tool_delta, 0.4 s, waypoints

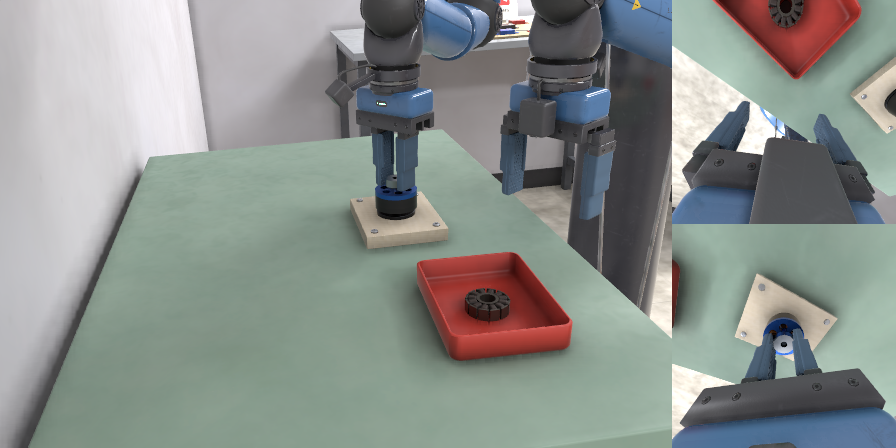R 65 305 839, 0 100 0, -72 0 70, 27. L 229 280 689, 0 100 0, -61 0 79, 94. Base. Camera 376, -2 40 91, 100 6 0

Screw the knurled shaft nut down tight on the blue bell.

R500499500500500534473 L501501500501500500500 B500501500
